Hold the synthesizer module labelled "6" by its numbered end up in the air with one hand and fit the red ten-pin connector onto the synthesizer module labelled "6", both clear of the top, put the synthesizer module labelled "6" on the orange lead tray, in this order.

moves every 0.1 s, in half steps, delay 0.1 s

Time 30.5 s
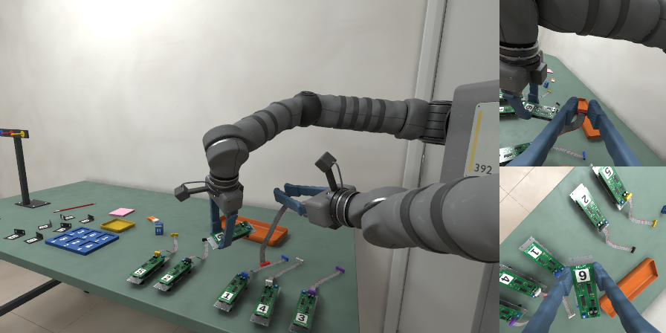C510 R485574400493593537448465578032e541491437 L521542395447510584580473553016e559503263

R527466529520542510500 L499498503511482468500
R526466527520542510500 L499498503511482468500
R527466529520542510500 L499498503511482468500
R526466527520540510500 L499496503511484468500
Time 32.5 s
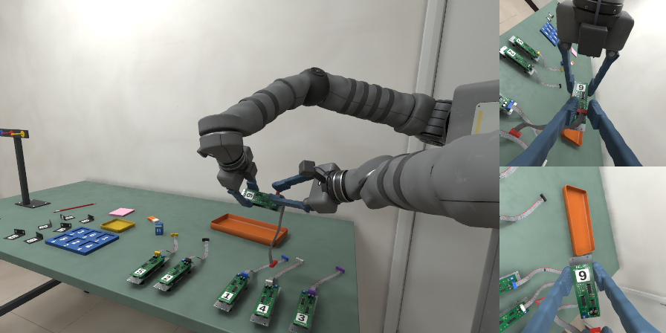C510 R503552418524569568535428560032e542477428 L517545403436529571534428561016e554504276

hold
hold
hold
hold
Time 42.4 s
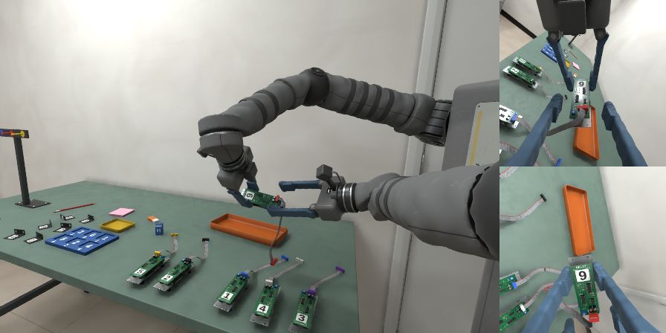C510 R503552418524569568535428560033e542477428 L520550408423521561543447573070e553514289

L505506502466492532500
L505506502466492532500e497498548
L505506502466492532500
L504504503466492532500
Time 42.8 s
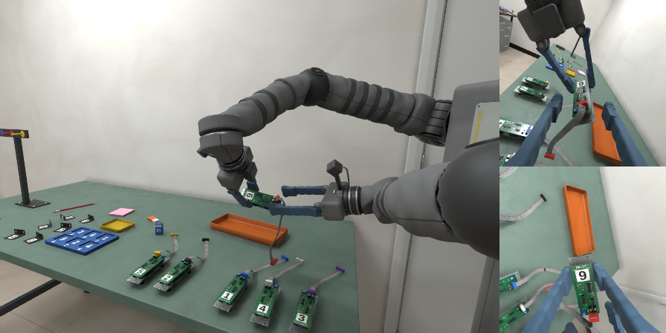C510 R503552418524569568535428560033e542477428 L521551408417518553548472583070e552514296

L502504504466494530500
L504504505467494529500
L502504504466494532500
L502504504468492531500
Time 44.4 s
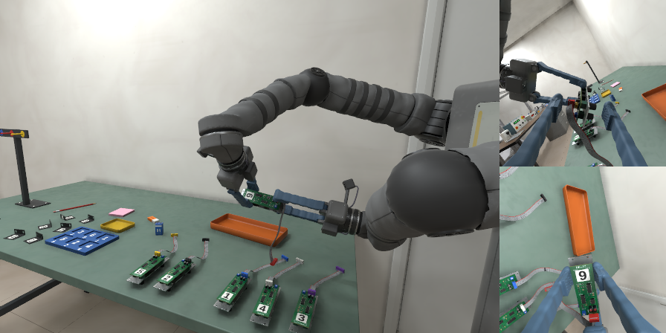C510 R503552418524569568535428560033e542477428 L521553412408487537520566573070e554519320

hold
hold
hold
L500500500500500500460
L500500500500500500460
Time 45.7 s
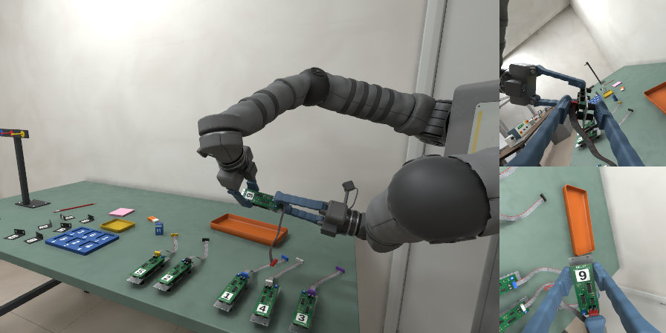C510 R503552418525569568535428560033e542477428 L521553412408486537518568571040e555521320

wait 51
L501500497500498500525
hold
hold
L500500500
hold
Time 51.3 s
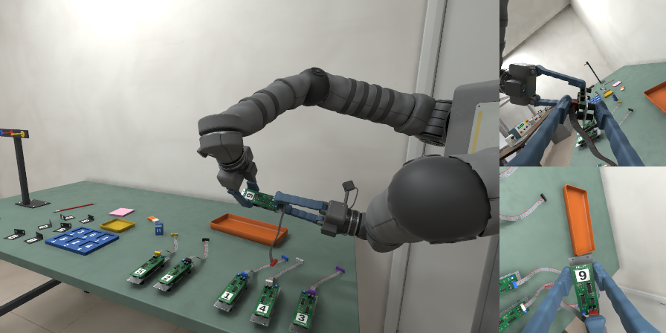C510 R503552418525569568535428560033e542477428 L521553412408487537518568571040e555521319

hold
hold
hold
L502500499503502501500
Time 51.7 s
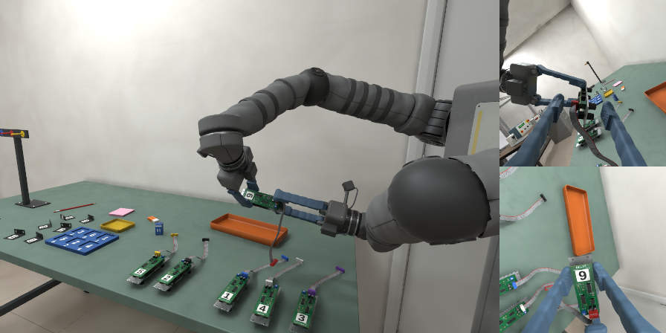C510 R503552418524569568535428560033e542477428 L521553412408486536518568571066e555522320

L501498497510502497500
L502498495519504493500
L504498494530504488500
L504496494537506484500
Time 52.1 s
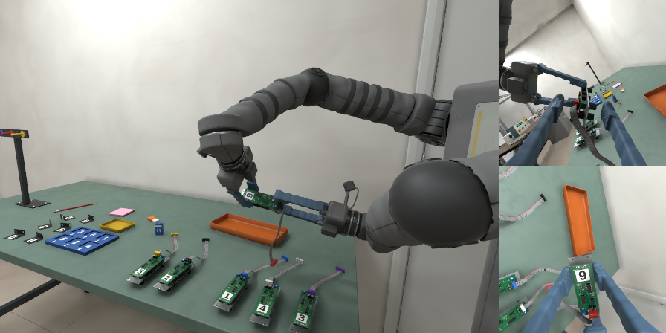C510 R503552418524569568535428560033e542477428 L521553412408486537520565574066e555523319

L504496494542506482500
L504496494545506483500
L505496493545506483500e506524480
L503496492543506484500
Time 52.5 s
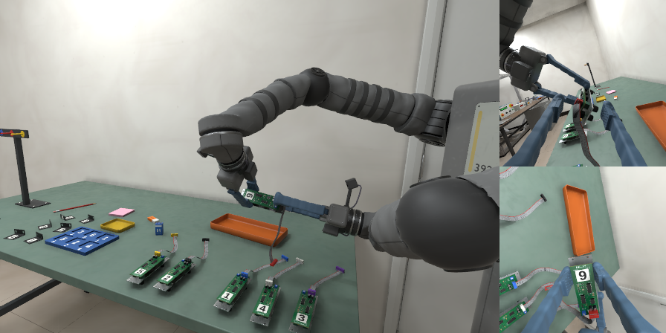C510 R503552418524569568535428560033e542477428 L521552411408486536528543586066e555527315

L501494493543508484500
L502496495543508484500
L502496495543508484500
L499494494543506484500
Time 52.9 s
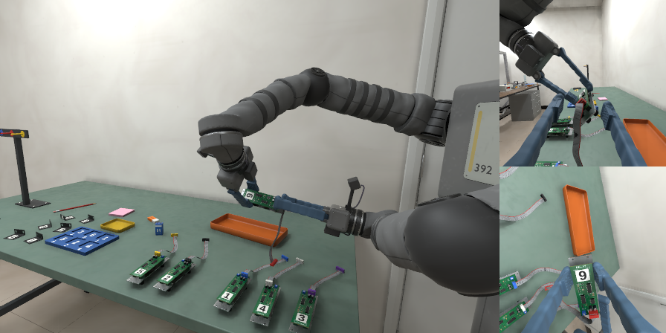C510 R503552418524569568535428560033e542477428 L522552409408486537534520592066e556531311

L499494494543506484500
L497494495543506484500
L498496496543506484500e508520485
L496494497543506484500
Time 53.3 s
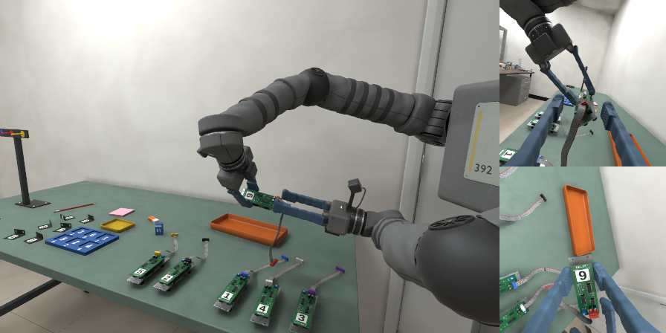C510 R503552418524569568535428560033e542477428 L522551408408486536538489592066e558536308

L496494495542508482500
L494494496542508482500
L494494496543506484500
L495494498545506483500
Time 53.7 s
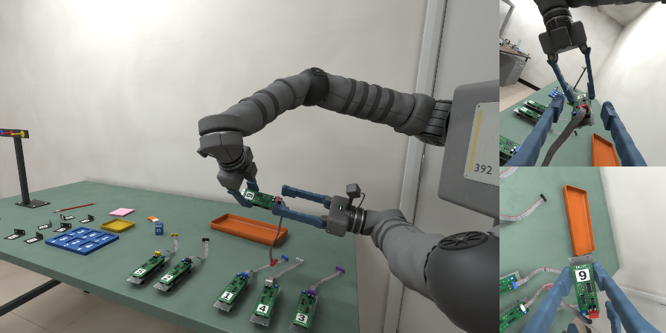C510 R503552418524569568535428560033e542477428 L521550408408487537539462584066e560539305

L494496496543506484500e510520489
L493494495541506485500
L495496498535506485500
L495496498528504489500
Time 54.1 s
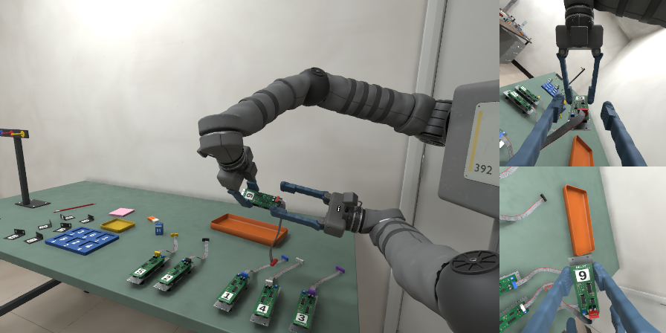C510 R503552418524569568535428560033e542477428 L520549407408486536537438569066e562543303

hold
hold
hold
L500500500500500500460
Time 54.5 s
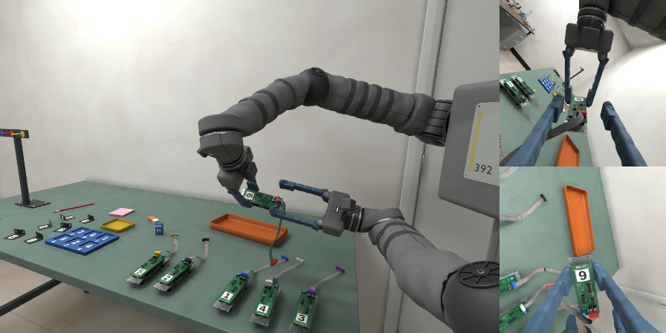C510 R503552418524569568535428560033e542477428 L519548407408486536535428560066e563545302

L500500500500500500460
L500500500500500500460
L500500500500500500460
L500500500500500500461
hold
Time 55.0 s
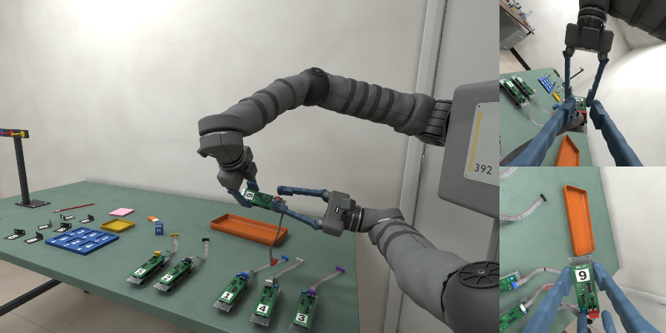C510 R503552418524569568535428560033e542477428 L519548407408486536535428560022e563545302

hold
L500498500
hold
L499498498
L499496498
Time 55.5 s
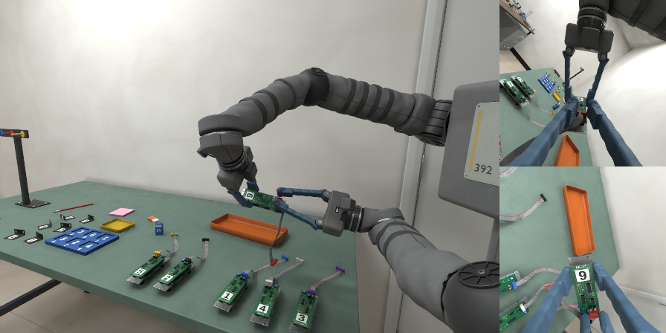C510 R503552418525569568535428560033e542477428 L519548407408486536534428560016e563545302

hold
L499498498
hold
hold
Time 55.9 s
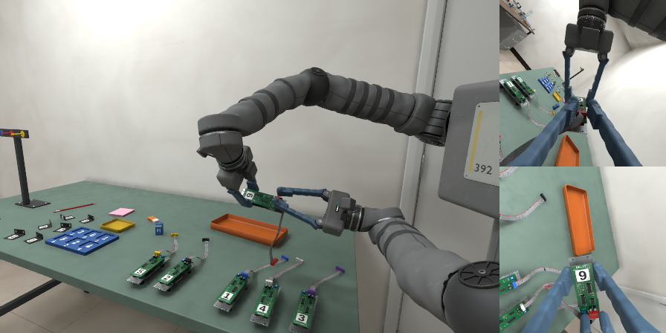C510 R503552418525569568535428560033e542477428 L519548407408487536534428560016e562545302

L500498500500500500529
hold
hold
hold
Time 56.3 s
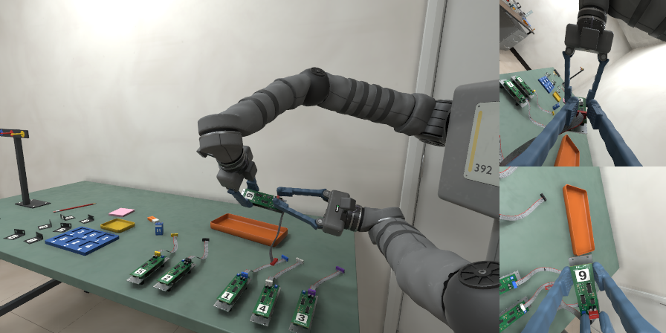C510 R503552418525569568535428560033e542477428 L519548407408487537534428560016e562545302

hold
hold
L504502498
L512502492500502500500
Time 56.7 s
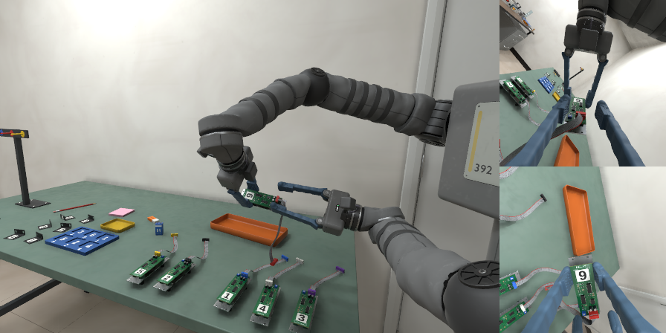C510 R503552418524569568535428560033e542477428 L519548406408486536534428560045e562545302

L526502485498504496500
L547502473497506495500
R499500503 L558502468497508493500e505504460
R501500515496502500500 L553502468497506495500
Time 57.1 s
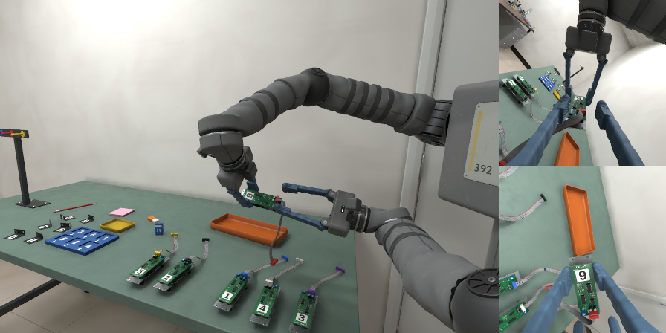C510 R503552418524569568535428560033e542477428 L523548404408488538534428560045e563545299

R502502532490506498500 L538502477498504496500
R503504563481510498500 L522502490
R504506587475512499500
R505508607470510503500
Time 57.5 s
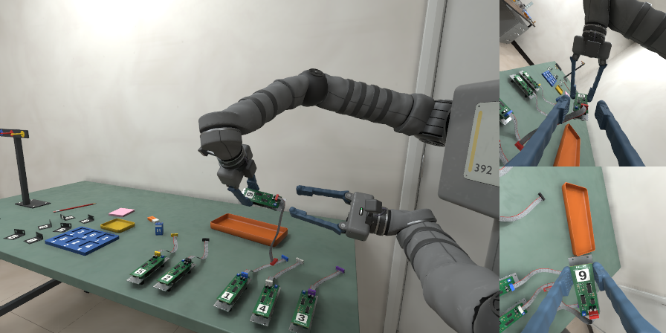C510 R503553421526571565536430562033e543477434 L530548400409491541534428560045e564546294

R506510615470508508500
R507510616471504509500e555514651
R506510619472504511500
R506510619472504511500
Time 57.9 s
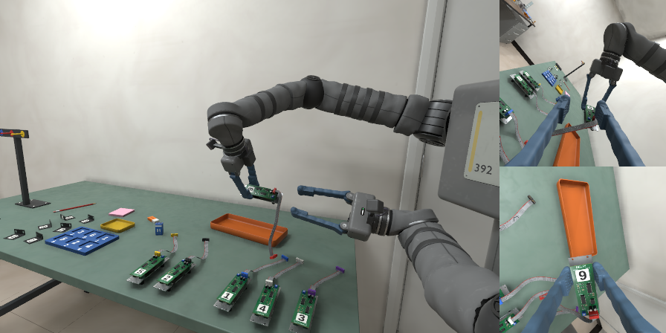C510 R504554441527583549541444572033e550477459 L531548400409491541534428560045e564547294

R507510621472504511500
R506508619471504509500
R505508617473504509500
R504508614474504510500
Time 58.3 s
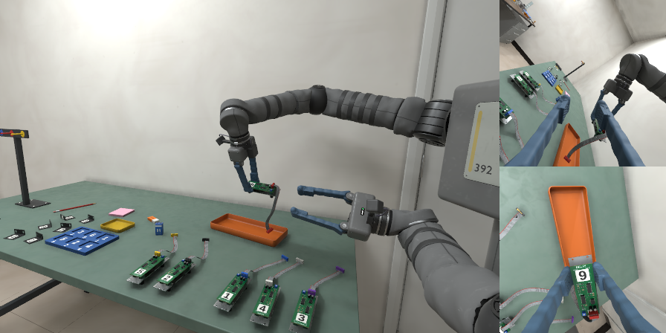C510 R505556462522591534546460579033e562481480 L531548400409491541534428560045e564547294

R505508602478504510500
R505506580482502509500
R503504552489502505500
R501502526495500503500 L499500498
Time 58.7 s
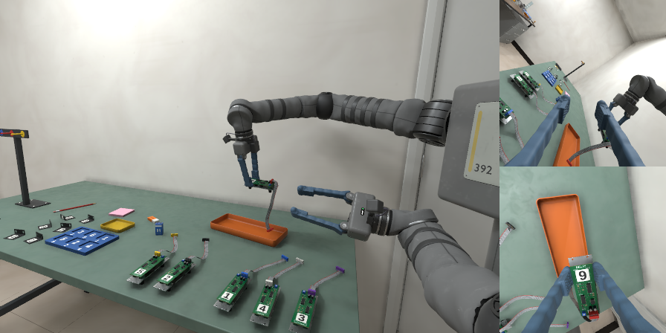C510 R506558480518596520550474583033e573485492 L531548400409491541534428560045e564547294

hold
hold
R500498500
hold
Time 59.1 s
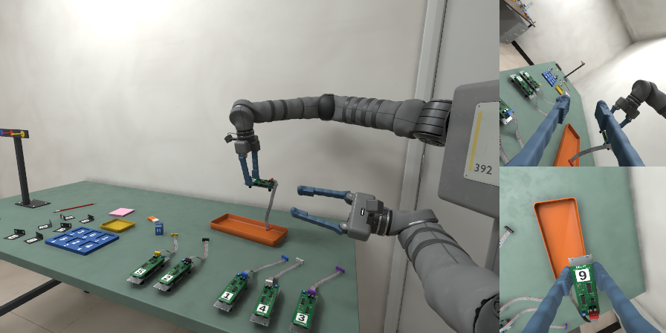C510 R506558483516597517550477583033e575486494 L531548400409491541534428560045e564547294

hold
hold
R500500500
hold
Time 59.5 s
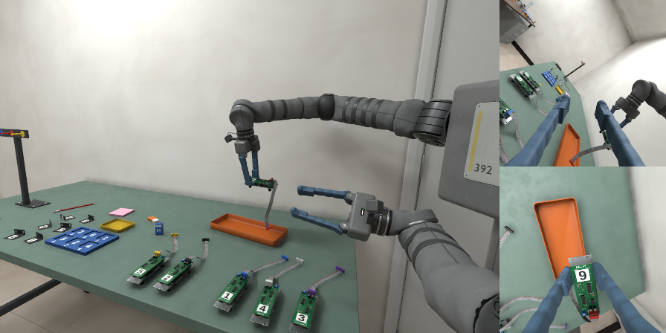C510 R506558483517597517550477583033e575485494 L531548400409491541534428560045e564547294

hold
hold
hold
hold
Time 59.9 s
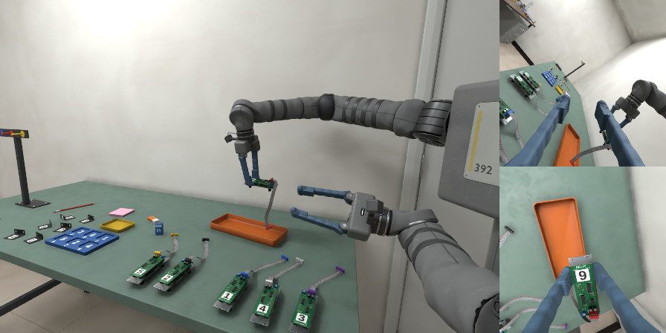C510 R506558483516597517550477583033e575486494 L531548400409491541534428560045e564547294

hold
hold
hold
hold
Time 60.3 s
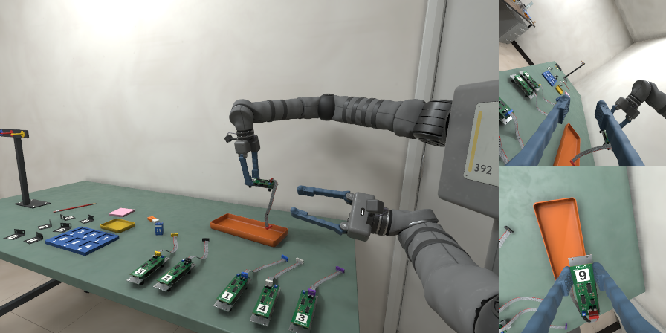C510 R506558483517597517550477583033e575486494 L531548400409491541534428560045e564547294

R497510499497500499500
R495524498495500503500
R488542499493500503500
R483556502492500506500
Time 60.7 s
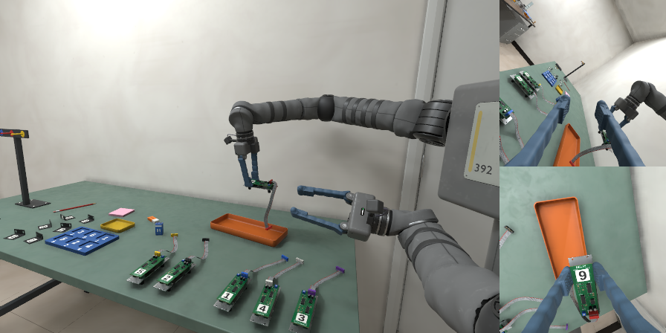C510 R505560483516597516550478584033e575486494 L531548400409491541534428560045e564547294

R475562508490500507500
R469566515488500508500
R461564521488500508500
R457564525490500507500
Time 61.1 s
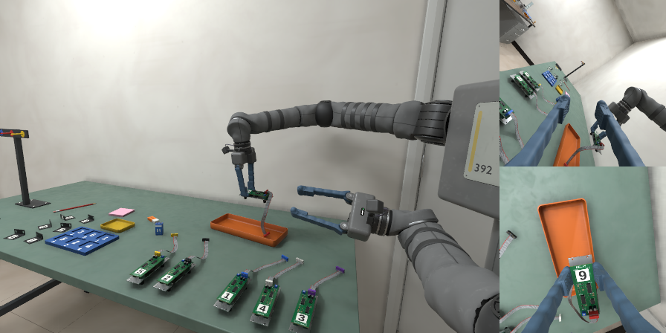C510 R501571485513599510551485585033e573492494 L531548400409491541534428560045e564547294

R453564527490500507500
R452564530492500506500
R453564531491500509500
R452564530493500508500
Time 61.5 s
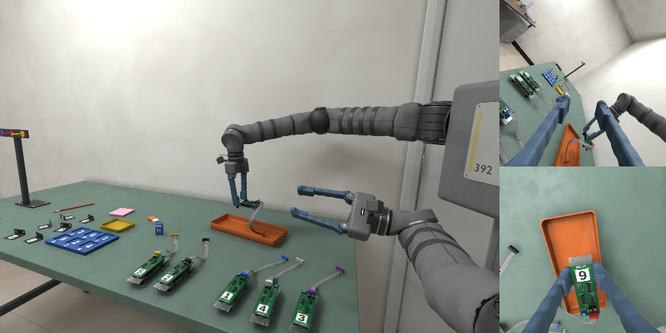C510 R493582489510599504552491585033e569498490 L531548400409491541534428560045e564547294

R458560527493500508500
R462554523492500506500
R471546518
R481540511
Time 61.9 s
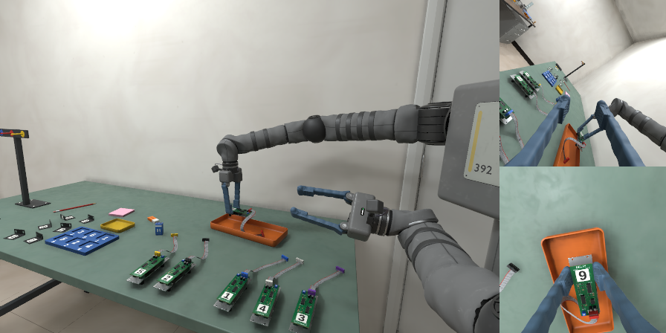C510 R486592494507600498552498585033e562506483 L531548400409491541534428560045e564547294

R487538506
R493536503501498502500
R496532502
R499528503
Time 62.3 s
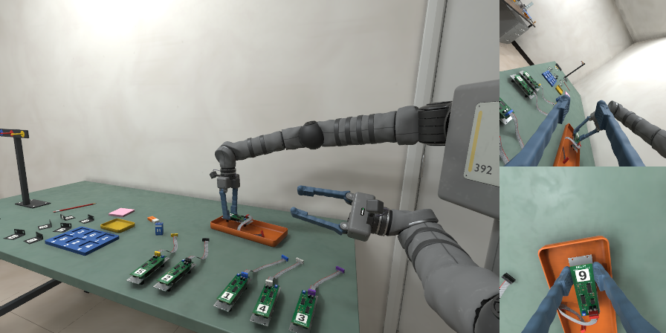C510 R484598495506600498552499586033e558512477 L531548400409491541534428560045e564547294

R501518502
hold
hold
hold
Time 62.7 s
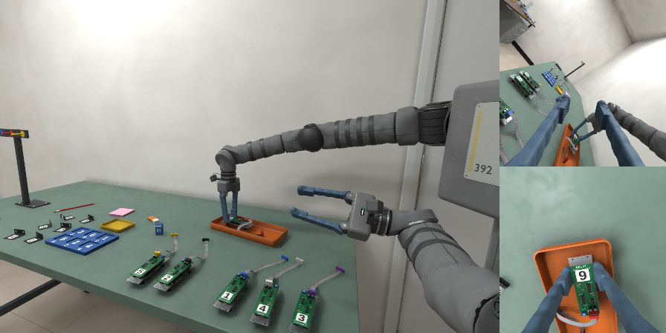C510 R484602495505600498551499586033e558514476 L531548400409491541534428560045e564547294

R499500498500500500519
hold
hold
R500500500
hold
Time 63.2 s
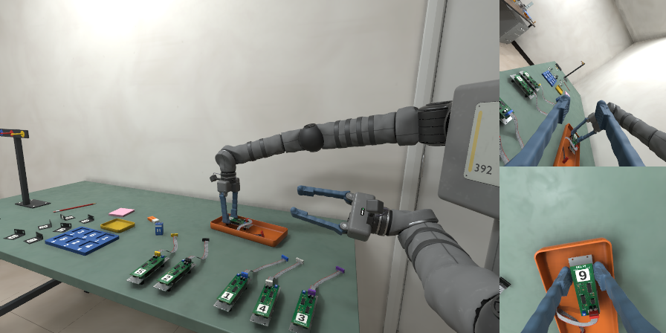C510 R484602495505600498551499586049e558514476 L531548400409491541534428560045e564547294

hold
R500494500
R498480501
R498456501
R496428502
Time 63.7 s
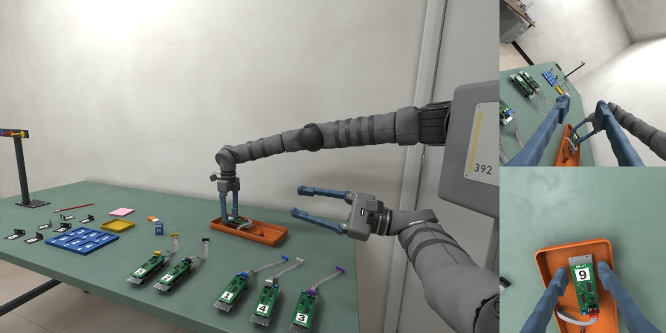C510 R483601495505600498551499586052e558513477 L531548400409491541534428560045e564547294

R496408502
R495398503
R496408502
R496428502
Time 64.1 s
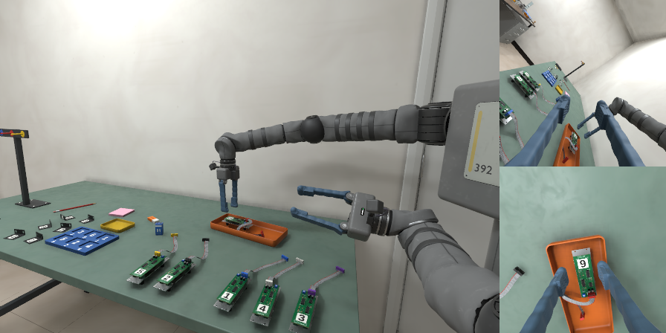C510 R483587495505600498551499586052e560505480 L531548400409491541534428560045e564547294

R497454499
hold
hold
hold
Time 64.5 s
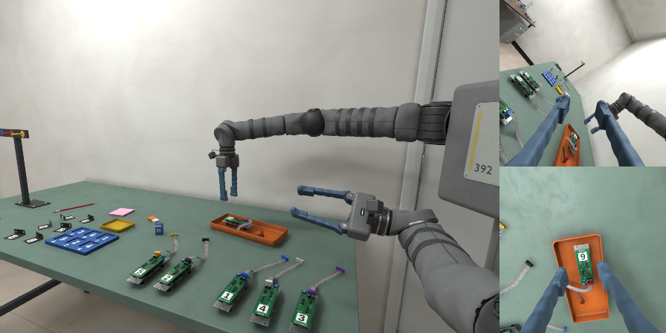C510 R482577495505600498551499586052e560500481 L531548400409491541534428560045e564547294

R500500500
hold
hold
hold
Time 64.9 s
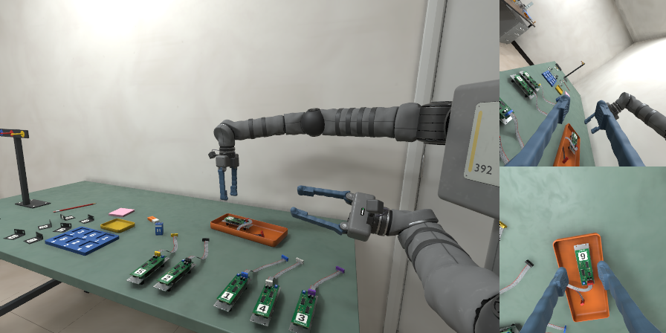C510 R482577495505600498551499586052e560500481 L531548400409491541534428560045e564547294

hold
hold
hold
hold
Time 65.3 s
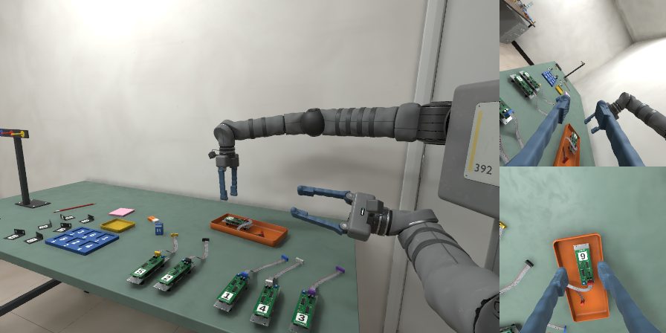C510 R482577495505600498551499586052e560500481 L531548400409491541534428560045e564547294

done
